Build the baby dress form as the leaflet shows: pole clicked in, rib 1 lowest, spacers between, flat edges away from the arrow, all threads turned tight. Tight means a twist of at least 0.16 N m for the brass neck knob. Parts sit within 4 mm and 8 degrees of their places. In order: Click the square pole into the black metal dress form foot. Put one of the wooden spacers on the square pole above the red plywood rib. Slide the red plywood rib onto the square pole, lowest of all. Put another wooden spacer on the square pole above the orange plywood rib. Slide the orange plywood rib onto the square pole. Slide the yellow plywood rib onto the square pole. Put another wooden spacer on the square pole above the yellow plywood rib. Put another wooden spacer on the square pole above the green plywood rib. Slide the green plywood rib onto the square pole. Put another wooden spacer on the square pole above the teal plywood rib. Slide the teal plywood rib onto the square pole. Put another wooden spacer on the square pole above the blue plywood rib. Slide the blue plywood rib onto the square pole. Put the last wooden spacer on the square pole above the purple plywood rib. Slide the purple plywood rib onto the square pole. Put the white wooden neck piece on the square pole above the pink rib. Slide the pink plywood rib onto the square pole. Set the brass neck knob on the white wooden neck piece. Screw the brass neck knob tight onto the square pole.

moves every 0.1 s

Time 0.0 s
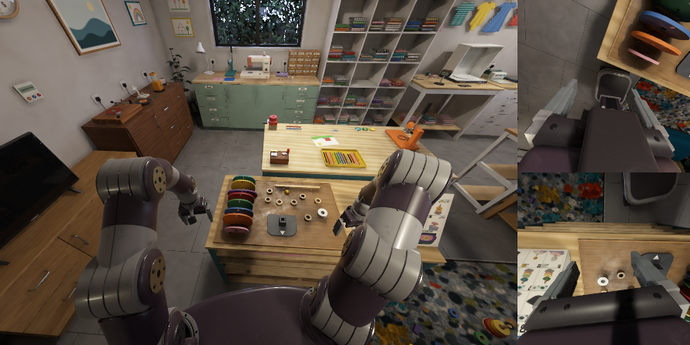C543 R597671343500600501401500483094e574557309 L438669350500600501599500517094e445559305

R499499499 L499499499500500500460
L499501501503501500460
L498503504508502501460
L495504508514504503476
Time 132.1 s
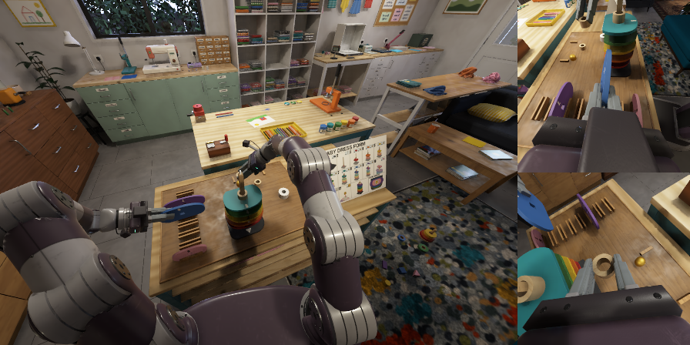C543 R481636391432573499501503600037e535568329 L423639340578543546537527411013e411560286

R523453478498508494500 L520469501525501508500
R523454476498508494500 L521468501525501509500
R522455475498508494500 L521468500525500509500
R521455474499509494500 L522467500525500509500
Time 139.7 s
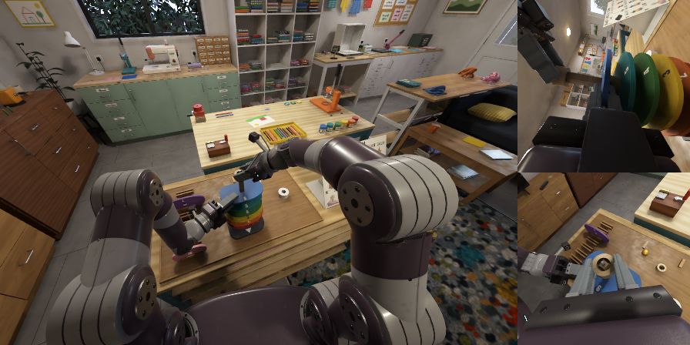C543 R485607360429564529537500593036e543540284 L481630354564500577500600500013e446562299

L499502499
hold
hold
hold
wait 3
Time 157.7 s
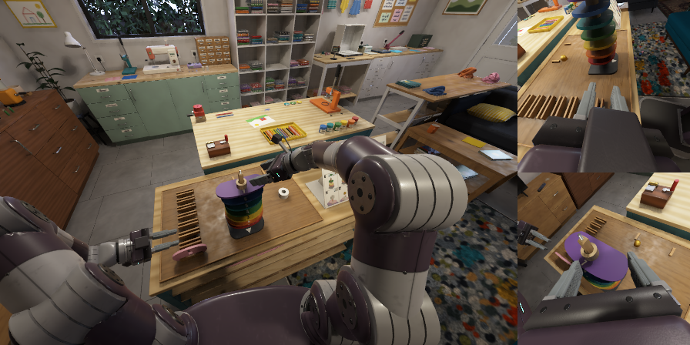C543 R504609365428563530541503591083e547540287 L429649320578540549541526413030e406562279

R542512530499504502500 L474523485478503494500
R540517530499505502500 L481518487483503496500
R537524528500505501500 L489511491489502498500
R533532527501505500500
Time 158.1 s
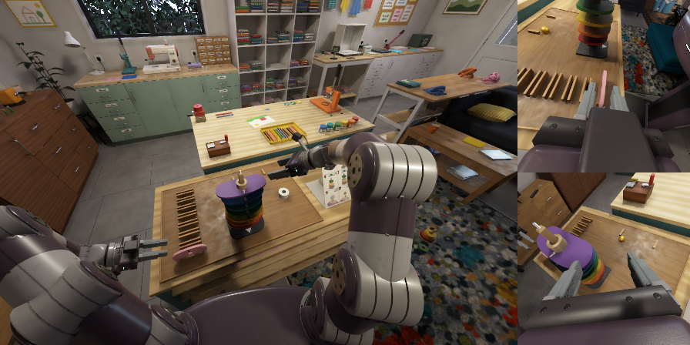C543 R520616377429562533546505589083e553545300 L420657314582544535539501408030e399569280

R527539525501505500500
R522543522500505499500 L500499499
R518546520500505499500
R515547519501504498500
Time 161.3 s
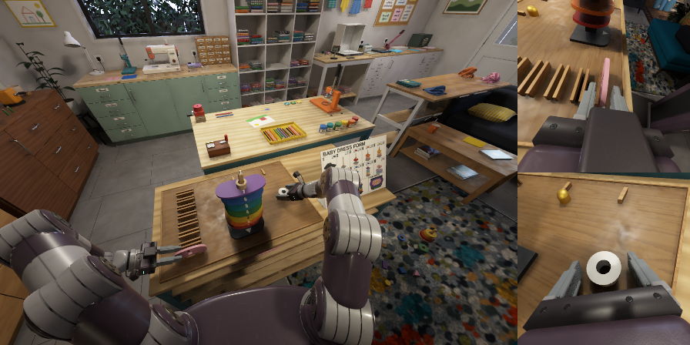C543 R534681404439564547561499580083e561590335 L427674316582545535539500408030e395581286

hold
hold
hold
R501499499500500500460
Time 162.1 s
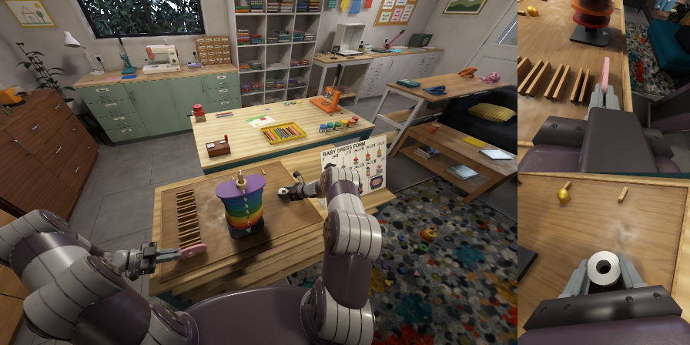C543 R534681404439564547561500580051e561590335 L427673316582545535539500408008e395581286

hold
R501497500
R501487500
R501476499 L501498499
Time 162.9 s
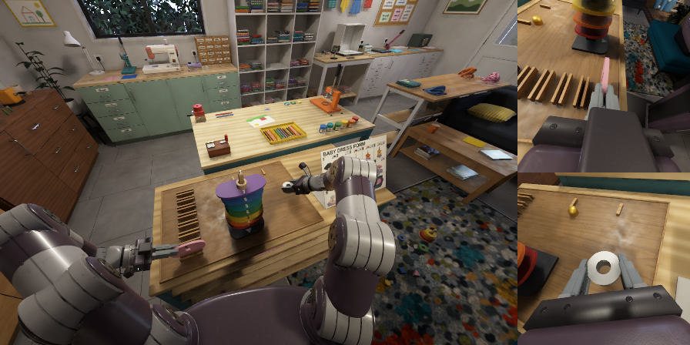C543 R539663397442566548565502576051e562574327 L427662316582546535539500408008e399573284

R530477459493507499500 L501456499
R531481457493507499500 L501467500
R531484456494507499500 L501482500
R531485455494507499500
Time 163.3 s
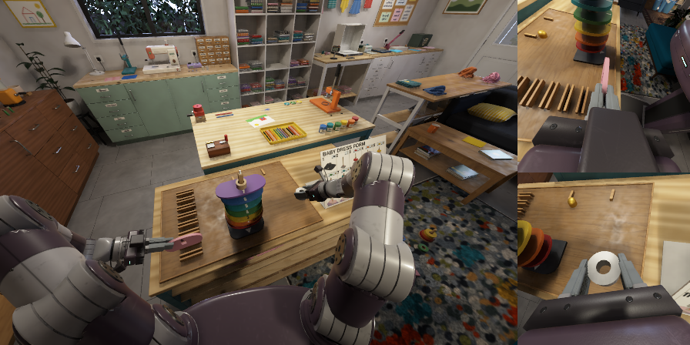C543 R552655380449571548573506568051e565561314 L427651317582546535539500408008e405563281

R531486455495507499500 L500499499
R531486455495507499500
R531487455495507499500
R531487454495507499500
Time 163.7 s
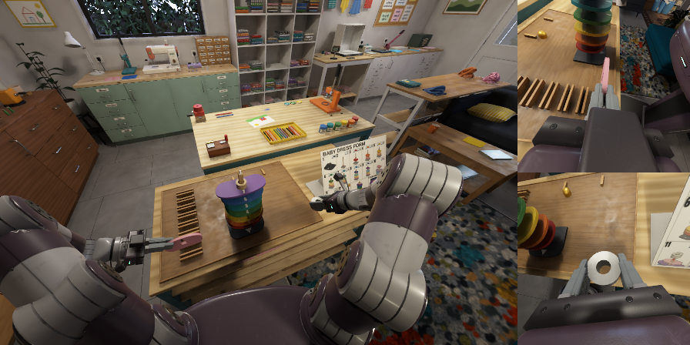C543 R564650364454574549579509560051e568553300 L427651317582545535539500408008e405563281

R531487455496507498500
R531487454496508498500
R530488455496509498500
R530488455496509497500
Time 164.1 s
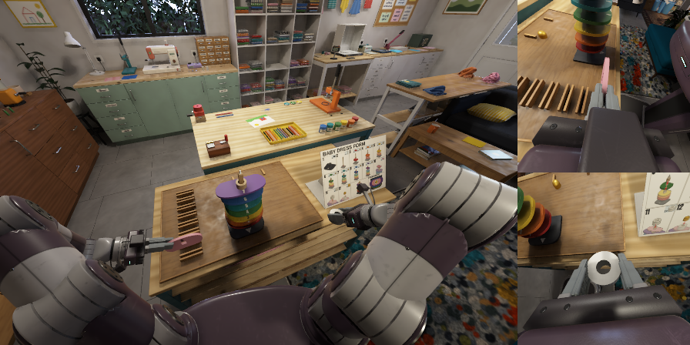C543 R579644344464578552587509548051e568546287 L427651317582545535539500408008e405563281

R529488455496509497500
R529487454496509497500e494487477 Le501500500
R530487453496509497500e495487480 Le502500500
R530488453496509497500
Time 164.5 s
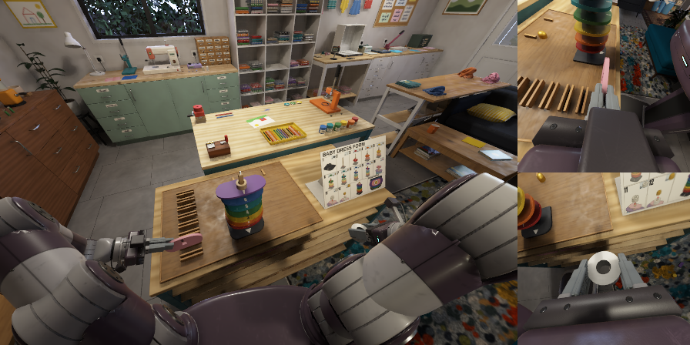C543 R591639325474581553593507536051e565542276 L427652317582545535539500408008e405564281

R530489453496510497500
R530488453496510496500
R530487452496510496500
R529487453496510496500
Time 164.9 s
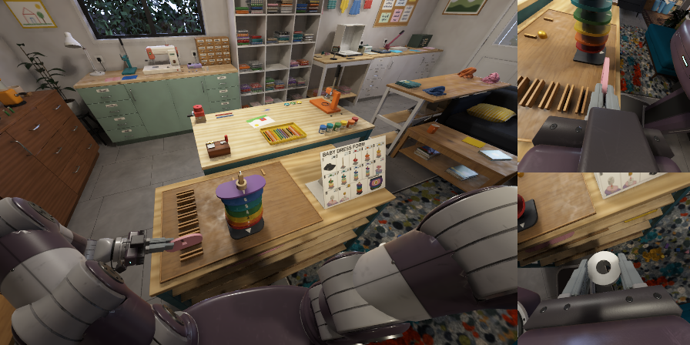C543 R604634306486584552598503522051e562540270 L427652317582545535539500408008e405564281

R523489461496508497500
R517492471496506498500
R509496484
R504499494499501499500
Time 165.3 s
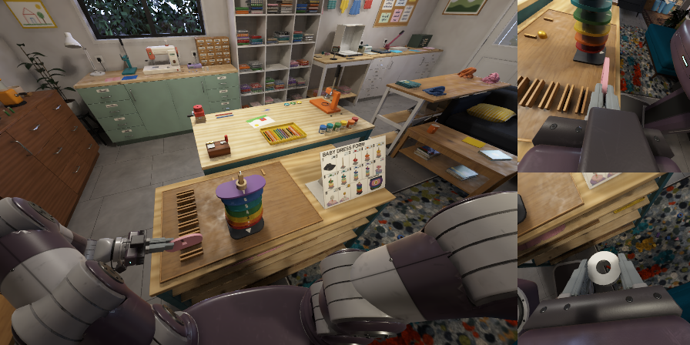C543 R610631296492586550599501514051e561539268 L427652317582545535539500408008e405564281

hold
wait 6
R501500501
hold
hold
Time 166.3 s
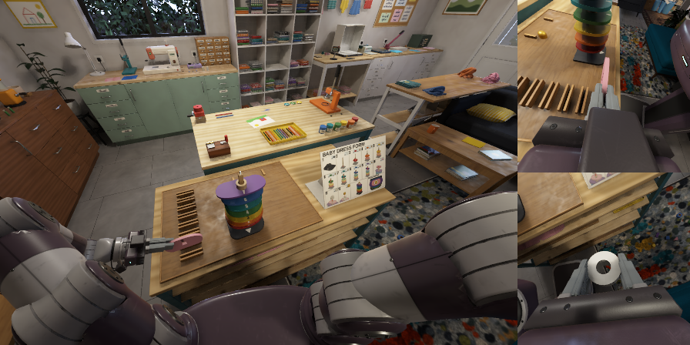C543 R610632296493586550599500514051e561539268 L427652317582545535539500408008e405564281

hold
R500499499
R500496499e499497500 L500496500e500497500
R500491500e499491500 L500491500e500491500
R500485500e500485500 L500485500e500485500
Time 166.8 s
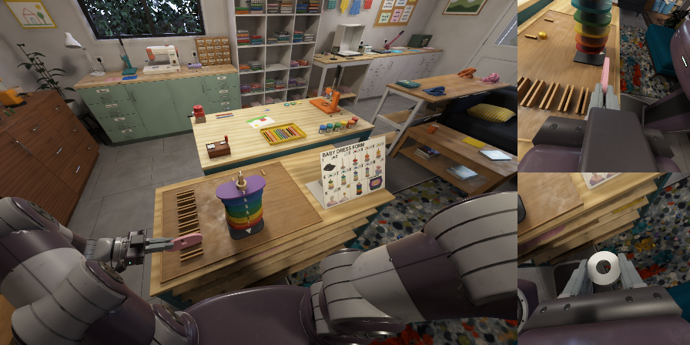C543 R610631296493586550599500514051e561539268 L427651317582545535539500408008e405564281

R500479500e499480500 L500479500e500480500
R500475500e498478500 L500474499e502476499
R500474500e497477500 L500473499e502475498
R500476500e499478500 L501476500e501477499
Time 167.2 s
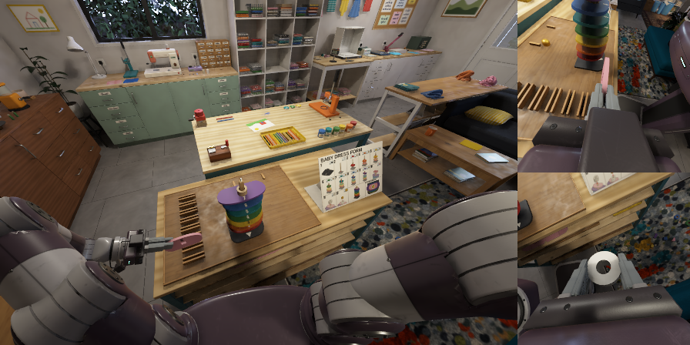C543 R610630296493586550599500514051e560539268 L427650317582546535539500408008e406563281

R501477500e500478500 L501478500e500478500
R501479500e501479500 L500479500e499479500
R500478499e500478500 L500478500e500478500
R500478499e499478500 L500477500e500478500
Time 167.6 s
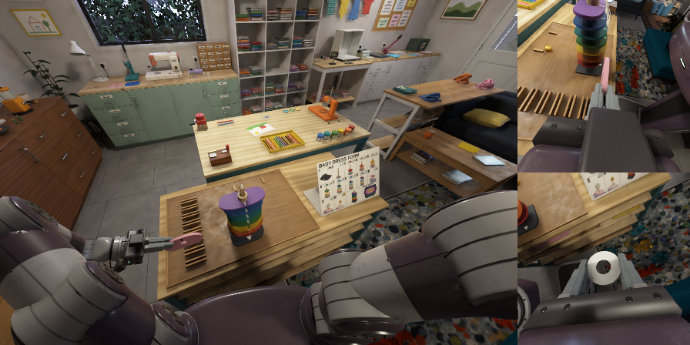C543 R610630296493586550599500514051e560539268 L427650317582545535539500408008e406563281

R500478500e499478500 L500477500e500478500
R500478500e500478500 L500478500e500479500
R500478500e500478500 L500479500e500479500
R501479500e501479500 L500480499e499480500
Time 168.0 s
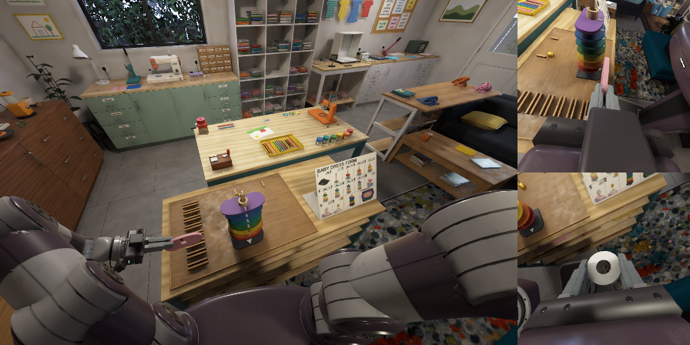C543 R610630296493586550599500514051e560539268 L427650317582545535539500408008e406563281

R501479500e500479500 L500479499e499479500
R500479499e500479500 L501478500e500478500
R500478499e499478500 L501477500e500478500
R500479500e501478500 L500479500e499479500
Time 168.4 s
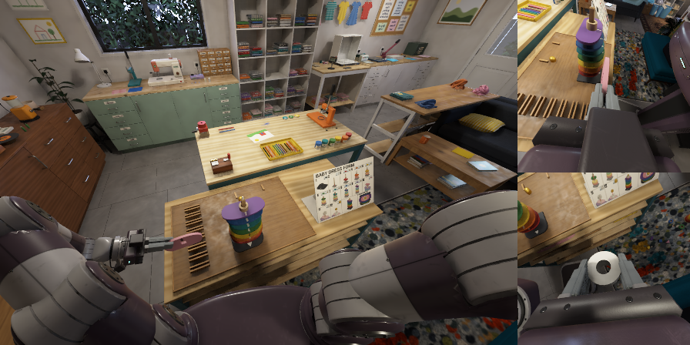C543 R610630296493586550599500514051e560539268 L427650317582545535539500408008e406563281

R500483500e503479500 L500483500e497483501
R500489500e504485500 L500489500e497488502
hold
hold
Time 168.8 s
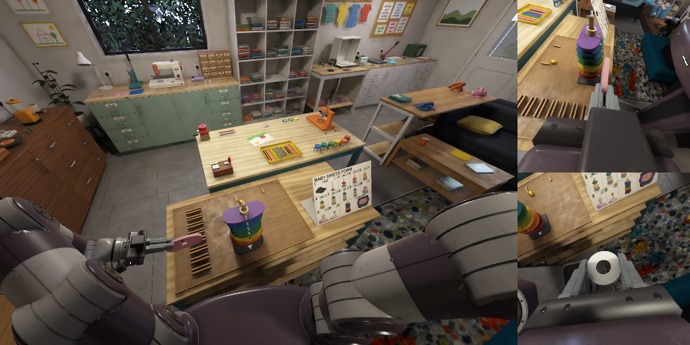C543 R610632296493586550599500514051e561539268 L427652317582545535539500408008e405564281

hold
hold
hold
B500500504
B500502515
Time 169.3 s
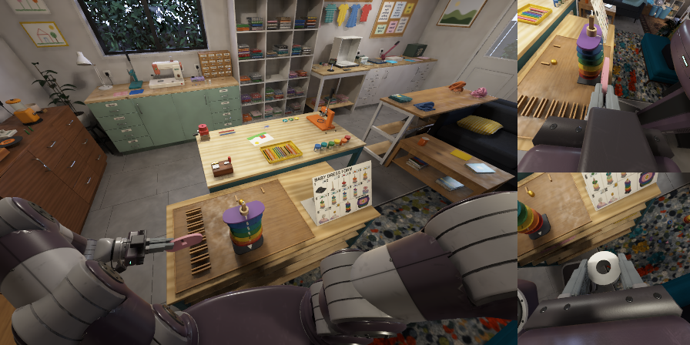C543 R610631296493586550599500514051e561539268 L427652317582545535539500408008e405564281

B500504530
B500505544
B500506556
B500508566
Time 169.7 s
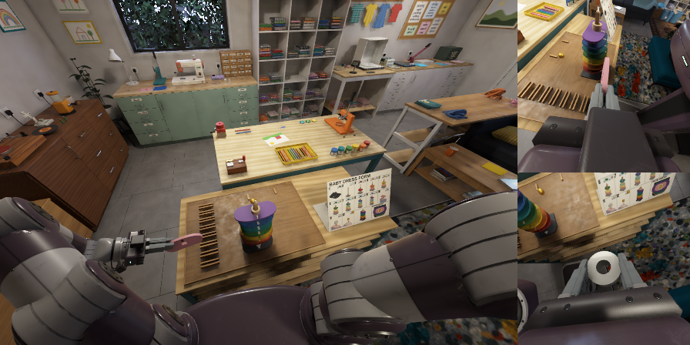C543 R610631296493586550599500514051e561539267 L427652317582545535539500408008e405564281

B500509572
B500509575
B499508575
B499508571
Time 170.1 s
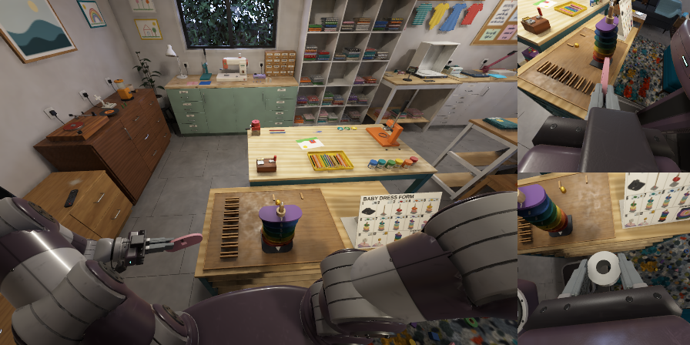C543 R610631296493586550599500514051e561539267 L427652317582545535539500408008e405564281

B500507564
B500506553
B500505541
B500503526
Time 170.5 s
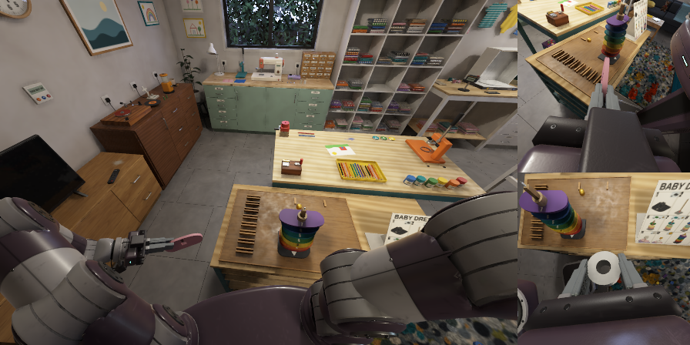C543 R610631296493586550599500514051e561539268 L427652317582545535539500408008e405564281

B500502513
B500501508
B501501511
B501501511
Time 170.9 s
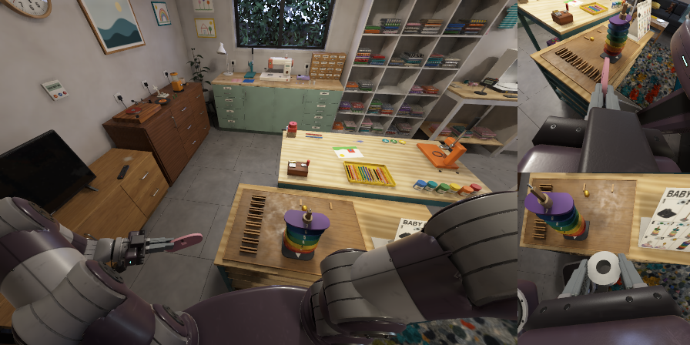C543 R610631296493586550599500514051e561539268 L427652317582545535539500408008e405564281

B500501506
B500500503
B500500503
B500500504
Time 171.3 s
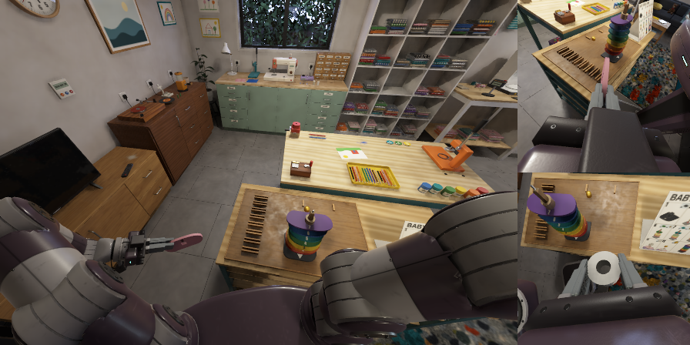C543 R610631296493586550599500514051e561539268 L427652317582545535539500408008e405564281

B500501505
B501501507
B501501509
B501501511
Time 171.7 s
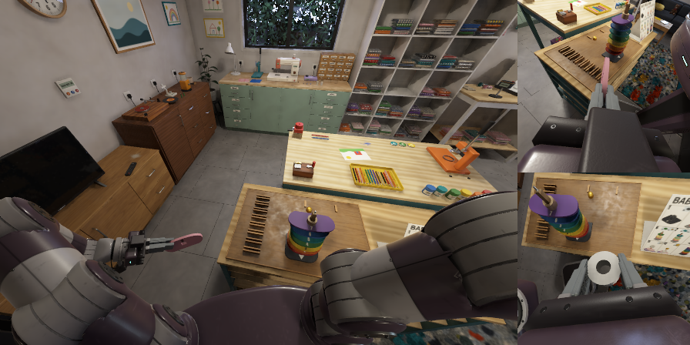C543 R610631296493586550599500514051e561539268 L427652317582545535539500408008e405564281

B501501512
B501501513
B501501514
B500501515
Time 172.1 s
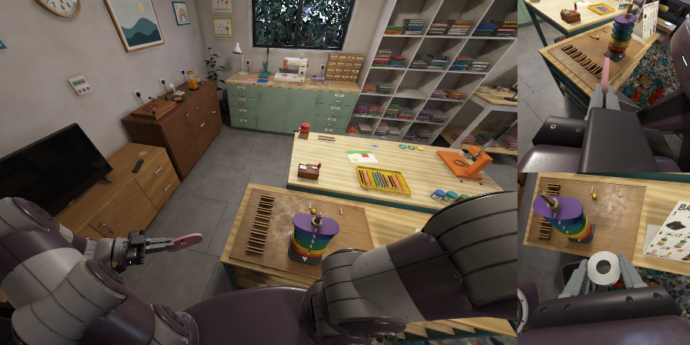C543 R610631296493586550599500514051e561539268 L427652317582545535539500408008e405564281

B501502515
B501502516
B501502517
B501501518
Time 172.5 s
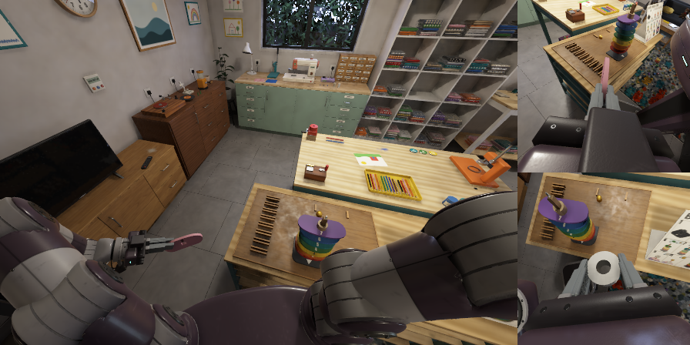C543 R610631296493586550599500514051e561539267 L427652317582545535539500408008e405564281

B501502519
B501502519
B501502519
B501501518
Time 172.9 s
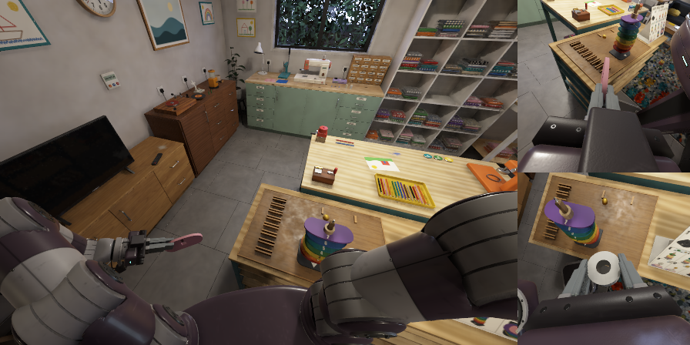C543 R610631296493586550599500514051e561539268 L427652317582545535539500408008e404564281

B501502518
B501502518
B501502517
B501501516
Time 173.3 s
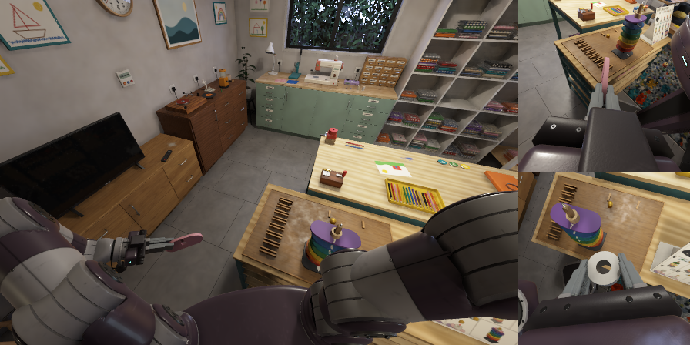C543 R610631296493586550599500514051e561539268 L427652317582545535539500408008e405564281

B501501516
B501501515
B501502514
B501502513
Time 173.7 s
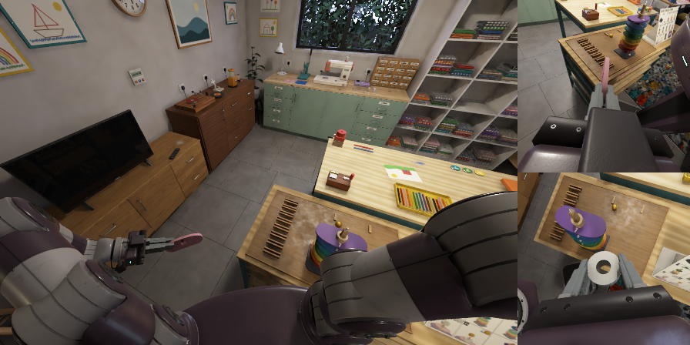C543 R610631296493586550599500514051e561539268 L427652317582545535539500408008e405564281

B501501512
B500501511
B500501509
B500501507
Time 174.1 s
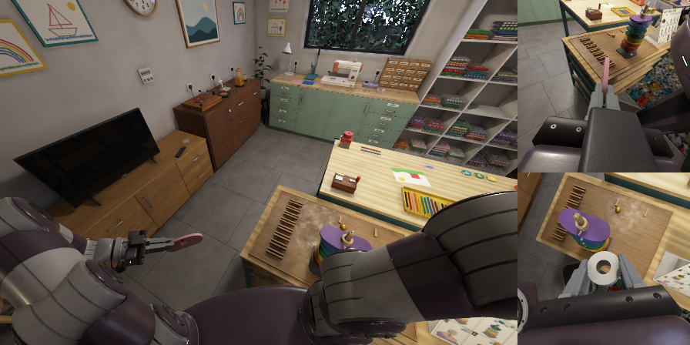C543 R610631296493586550599500514051e561539267 L427652317582545535539500408008e405564281

B501500506
B501500505
B500500503
hold
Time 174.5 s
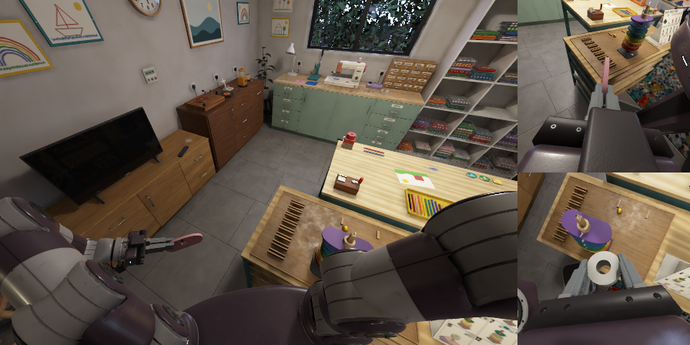C543 R610631296493586550599500514051e561539267 L427652317582545535539500408008e405564281

hold
hold
hold
hold
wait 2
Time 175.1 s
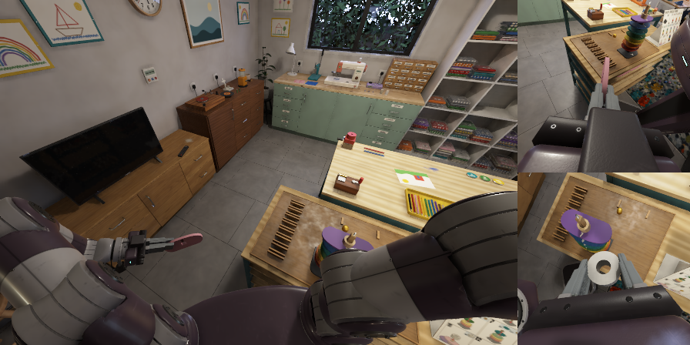C543 R610631296493586550599500514051e561539268 L427652317582545535539500408008e405564281

hold
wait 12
R493499509500497500500 L512498503504502499500
R485498521500494500500e492496504 L525497506509505499500
R476497534500491500500 L540496510514508498500
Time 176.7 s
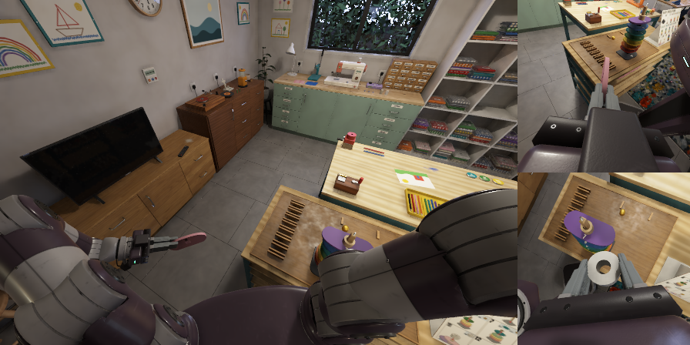C543 R607631300491586549598500518051e559539269 L432651318583543535536505407008e406564283

R471496541500489500500 L550494512517510497500
R473496537500490500500 L555493513519510497500
R480496527501492500500 L556493511520510497500
R489497514 L556493510520510497500
